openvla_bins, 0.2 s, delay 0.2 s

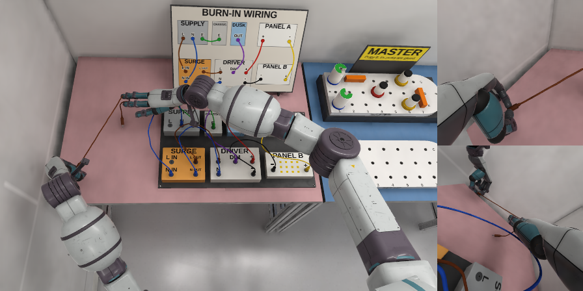R -221 -138 1239, -23 14 96, -96 -18 -21, 35, tips 72 128 91, 37 177 120, 9 190 125. L -513 90 1196, 14 15 98, 87 46 -19, 0, tips 25 -45 132, 28 -69 135, 9 -56 78. Base. Camera 1201, 7 -41 -91

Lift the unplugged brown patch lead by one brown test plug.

128 128 128 128 128 128 75 128 128 128 128 128 128 127 128 128 126 131 128 128 128 128 0 128 128 128 128 128 128 128 128 128 128 128 128
